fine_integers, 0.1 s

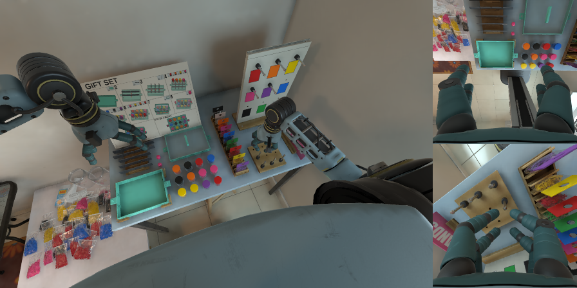R 389 -316 98, 2 1 -100, 50 87 2, 16, tips 19 -16 131, 19 16 131, -19 16 131, -19 -16 131. L 415 156 312, 0 0 -100, 0 -100 0, 112, tips 19 66 131, 19 -66 131, -19 -66 131, -19 66 131. Base. Camera 117 -22 723, 47 -16 -87, -32 -95 0
38947,-31559,9818,8083,30166,190,1581,1888,-1630,13110,1857,1571,13111,-1857,1633,13083,-1857,-1573,13107,41451,15589,31189,-31411,-6,36,11170,1857,6612,13103,1857,-6615,13100,-1857,-6615,13100,-1857,6616,13100,0,0,0

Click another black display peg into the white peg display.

38751,-31449,9524,8129,30402,-11,1588,1890,-1652,13114,1857,1613,13111,-1857,1614,13086,-1857,-1561,13111,41424,15570,31214,-31413,-8,50,11170,1857,6612,13103,1857,-6616,13100,-1857,-6616,13100,-1857,6616,13100,11,5,5
